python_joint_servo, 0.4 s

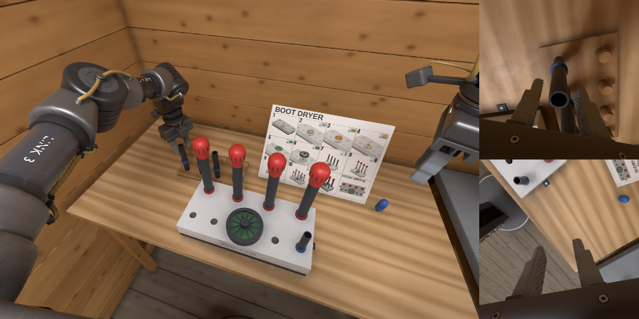R joints 144 38 -119 126 -73 37 -65, 409 -271 423, 0 -1 -100, 84 -54 0, 34. L joints 93 15 -128 42 -65 30 -1, 680 316 142, 0 -1 -100, 84 -55 0, 40. Torso joints 820. Base. Camera 130 11 696, 68 10 -73, 14 -99 0
right.servo_j([2.516, 0.668, -2.073, 2.194, -1.266, 0.652, -1.132])
right.gripper.move(0.034)
left.servo_j([1.631, 0.265, -2.239, 0.739, -1.139, 0.516, -0.010])
left.gripper.move(0.040)
torso.move(0.820)
base.move(0.000, 0.000, 0.000)

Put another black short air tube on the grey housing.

left.servo_j([1.600, 0.256, -2.244, 0.714, -1.117, 0.509, -0.010])
